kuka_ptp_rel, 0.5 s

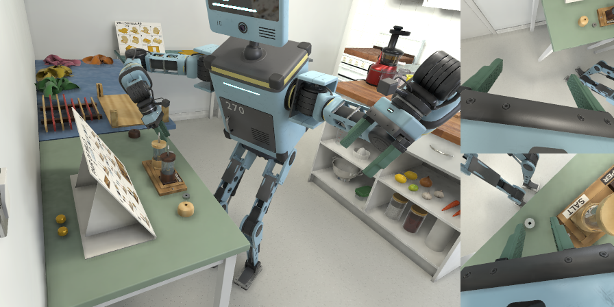R joints 112 68 -96 125 -68 73 -73, 344 -223 96, -29 40 -87, 82 58 -1, 43. L joints 117 67 -40 69 95 -115 -40, 497 527 390, 33 -39 -86, -76 -65 0, 110. Torso joints 402. Base. Camera 1127 622 678, -73 -48 -49, -60 80 11

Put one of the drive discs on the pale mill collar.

R: PTP_REL {A1 -5.73, A2 0.34, A3 -2.62, A4 1.42, A5 -5.43, A6 -3.04, A7 -5.05}
